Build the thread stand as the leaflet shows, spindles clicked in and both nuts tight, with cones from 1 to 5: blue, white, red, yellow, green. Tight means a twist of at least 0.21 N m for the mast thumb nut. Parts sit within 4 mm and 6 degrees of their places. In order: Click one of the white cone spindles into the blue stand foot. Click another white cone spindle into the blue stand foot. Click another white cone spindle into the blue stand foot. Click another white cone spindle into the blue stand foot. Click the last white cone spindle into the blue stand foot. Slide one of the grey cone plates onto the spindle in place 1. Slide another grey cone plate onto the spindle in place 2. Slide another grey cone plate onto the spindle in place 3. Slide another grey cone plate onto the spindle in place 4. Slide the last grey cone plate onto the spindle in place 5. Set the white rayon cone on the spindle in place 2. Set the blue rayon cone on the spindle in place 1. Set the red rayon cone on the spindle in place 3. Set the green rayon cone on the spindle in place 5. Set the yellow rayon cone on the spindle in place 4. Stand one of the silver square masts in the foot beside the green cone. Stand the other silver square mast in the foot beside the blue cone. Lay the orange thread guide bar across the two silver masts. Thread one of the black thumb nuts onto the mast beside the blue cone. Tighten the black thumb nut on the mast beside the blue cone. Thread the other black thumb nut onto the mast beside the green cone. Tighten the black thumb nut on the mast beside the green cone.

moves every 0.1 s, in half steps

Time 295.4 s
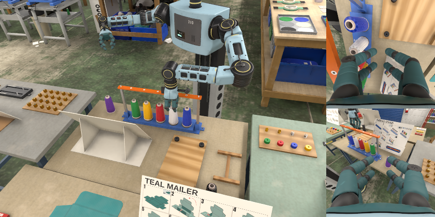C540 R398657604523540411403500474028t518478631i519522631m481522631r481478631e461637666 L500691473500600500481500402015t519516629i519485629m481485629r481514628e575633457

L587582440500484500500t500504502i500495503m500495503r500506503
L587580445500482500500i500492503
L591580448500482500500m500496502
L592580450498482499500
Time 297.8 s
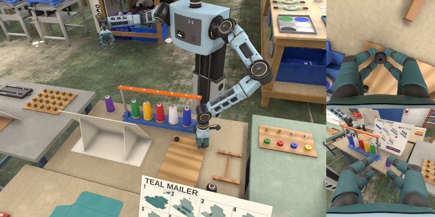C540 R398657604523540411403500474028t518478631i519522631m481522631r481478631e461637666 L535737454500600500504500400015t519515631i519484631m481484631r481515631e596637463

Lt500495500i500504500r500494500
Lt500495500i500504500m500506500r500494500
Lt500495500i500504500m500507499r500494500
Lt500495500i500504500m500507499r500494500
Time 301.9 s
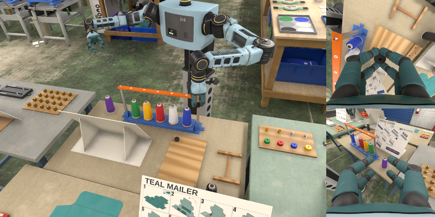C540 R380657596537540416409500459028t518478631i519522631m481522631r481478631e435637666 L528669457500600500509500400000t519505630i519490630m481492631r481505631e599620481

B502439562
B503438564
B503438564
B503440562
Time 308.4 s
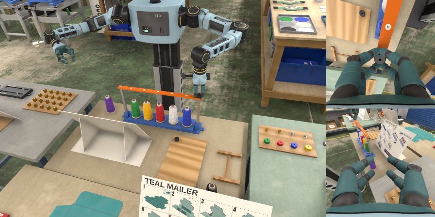C540 R345657567564540435429500430028t518478631i519522631m481522631r481478631e369637652 L534679486500600500519500598000t519503630i519491630m481493631r481505631e589622539

L501500502500622500500r500487494e502492501
L501498502500586500500t500498499i500507497m500507496r500492496
L501498504500536500500t500506500i500500499m500498499r500502499
L501498502499466502500t499511501i500494500m500492500r500509500
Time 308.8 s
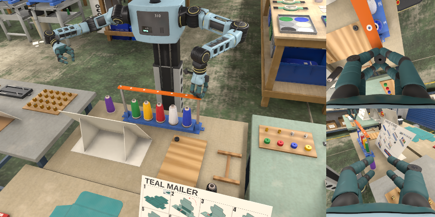C540 R345657567564540435429500430028t518478631i519522631m481522631r481478631e369637652 L534679486500600500560500580000t519506630i519491630m481492630r481507631e589621539

L501498502499410502500t499511501i500493501m500491501r500510500
L501498502500376500500t499510501i500493501m500491501r500510500
L501498502500364500500i500497501m500496501
L501500502500362500500t500501500m500499500r500502500
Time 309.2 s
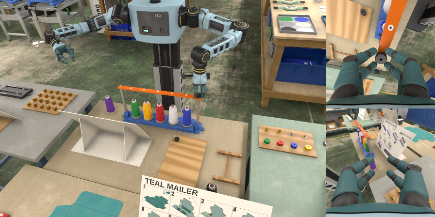C540 R345657567564540435429500430028t518478631i519522631m481522631r481478631e369637652 L534679487500600500493500600017t518517631i519484631m481484631r481517631e589622539

L502500501500360500500t500498500r500499500
L501500502500360500500
L501500502500362500500
L501498502500362500500
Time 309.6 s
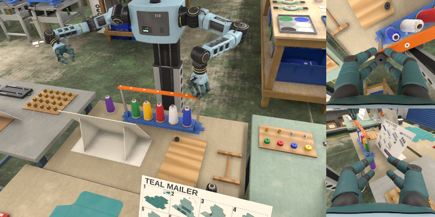C540 R345657567564540435429500430028t518478631i519522631m481522631r481478631e369637652 L534679487500600500422500562015t518515631i519484631m481484631r481515631e589622539

L502498501499362502500
L504498501500360500500e502494501
L503500503500360500500
L501500502500362500500
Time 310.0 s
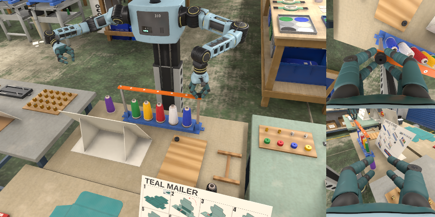C540 R345657567564540435429500430028t518478631i519522631m481522631r481478631e369637652 L534678487500600500401500483014t518515631i519484631m481484631r481515631e589622540

L501500502500362500500
L501500502500362500500
L501500502500360500500
L501500502500360500500
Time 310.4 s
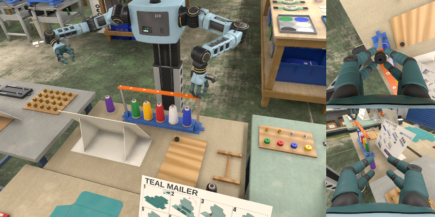C540 R345657567564540435429500430028t518478631i519522631m481522631r481478631e369637652 L534679487500600500446500416014t518515631i519484631m481484631r481515631e589622540

L502498501500362500500
L502500501500362500500
L502500501500362500500
L501500502500360500500
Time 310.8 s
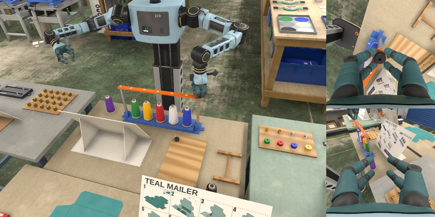C540 R345657567564540435429500430028t518478631i519522631m481522631r481478631e369637652 L534679486500600500525500403014t518515631i519484631m481484631r481515631e589623540

L501498502502360501500
L501498502502362501500e499496498
L502498501500362500500
L502500501500362500500
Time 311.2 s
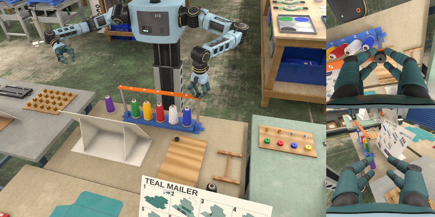C540 R345657567564540435429500430028t518478631i519522631m481522631r481478631e369637652 L534678487500600500589500454014t518515631i519484631m481484631r481515631e589623540

L501500502499360502500t500496500i500506500m500505500r500496500
L501500502499360502500
L501500502500368500500t500496500i500506500m500505500r500496500
L501500502500408500500t500495500i500506500m500505500r500496500
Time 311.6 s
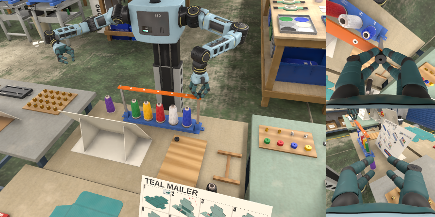C540 R345657567564540435429500430028t518478631i519522631m481522631r481478631e369637652 L534679487500600500595500532005t518511631i519490631m481489631r481511631e589623540

L502498501500452500500i500506500m500505500r500496500
L502498501t500499500i500502499m500502499r500499500
Lt500498498i500505497m500506497r500495498
Lt500495497i500510495m500510495r500491496
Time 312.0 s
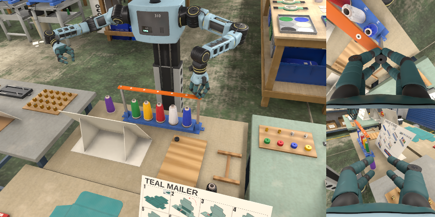C540 R345657567564540435429500430028t518478631i519522631m481522631r481478631e369637652 L534679487500600500590500544000t518509630i519493631m481492631r481510631e589624540

L501500502500508500500t500493496i500512494m500512494r500488494
L501498502500544500500t500492497i500512494m500512495r500488495
L501498502500586500500t500496499i500508497m500506498r500493497
L501498502500616500500t500496499m500506498r500493497
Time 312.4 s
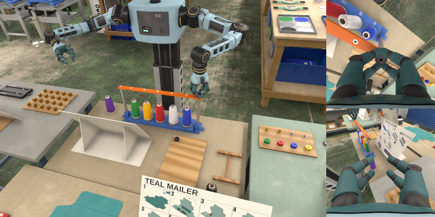C540 R345657567564540435429500430028t518478631i519522631m481522631r481478631e369637652 L534679487500600500599500515000t519506630i519496630m481496629r481507630e589624540

L502498501500626500500t500496499i500508496m500506497r500492497
L502498501500628500500t500495498i500510495m500508496r500491496
L502498501500630500500t500494498i500511495m500509496r500490496
L501498502500630500500
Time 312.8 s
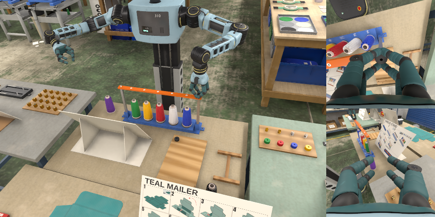C540 R345657567564540435429500430028t518478631i519522631m481522631r481478631e369637652 L534679486500600500581500442000t519505629i519497630m481497629r481506630e589624540

L501498502500630500500t499495498
L501498502499630502500t499495498i500511495m500508496r500490495e504488501
L501498502499630502500m500508496
L501498502498630499500
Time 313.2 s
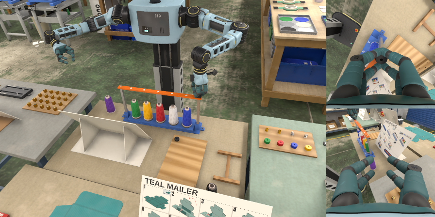C540 R345657567564540435429500430028t518478631i519522631m481522631r481478631e369637652 L534679487500600500517501401000t519504629i519497630m481497629r481506630e589622540

L501498502498630499500
L501498502498630499500
L501498502500630500500
L501496502500630500500
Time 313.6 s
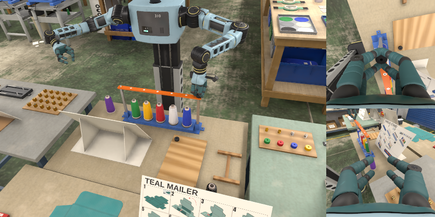C540 R345657567564540435429500430028t518478631i519522631m481522631r481478631e369637652 L534679487500600500443500418000t519504629i519497630m481497629r481506630e589622540

L502496501500630500500
L502498501500630500500
L501498502500630500500
L501498502499630502500
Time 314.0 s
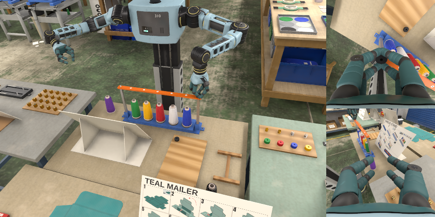C540 R345657567564540435429500430028t518478631i519522631m481522631r481478631e369637652 L534679487500600500402500482000t519504629i519497630m481497629r481506630e589622539

L501498502499630502500
L501498502499630502500
L501498502498630499500
L501498502498630499500
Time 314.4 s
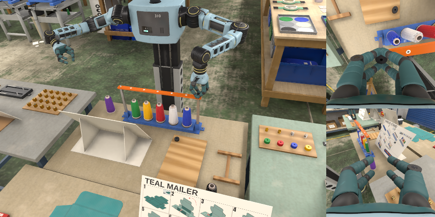C540 R345657567564540435429500430028t518478631i519522631m481522631r481478631e369637652 L534679487500600500417500556000t519504629i519497630m481497629r481506630e589622540

L501496502500630500500
L501496502500630500500
L501498502500630500500e499494498
L502498501500630500500
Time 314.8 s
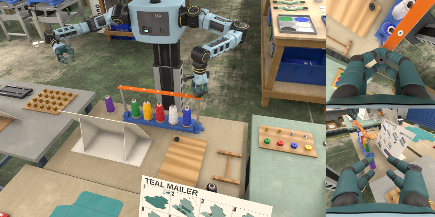C540 R345657567564540435429500430028t518478631i519522631m481522631r481478631e369637652 L534679487500600500480500598000t519504629i519497630m481497629r481506630e589622540

L501498502500630500500
L501498502500630500500
L501498502500622500500
L501498502500586500500t499499499i500505497m500503498r500494498
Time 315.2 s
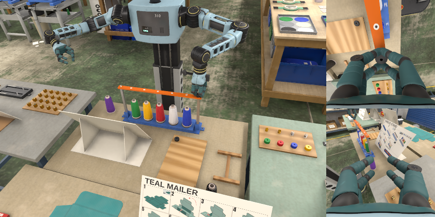C540 R345657567564540435429500430028t518478631i519522631m481522631r481478631e369637652 L534679487500600500553500585000t519504629i519497630m481497629r481506630e589622540

L501498502500536500500t499506501i500495500m500495501r500503500
L501498502500468500500t499510502i500489501m500489502r500508502
L501498502500412500500t499510502i500488501m500488502r500509501
L501498502500376500500t499509501i500489501m500488502r500510501
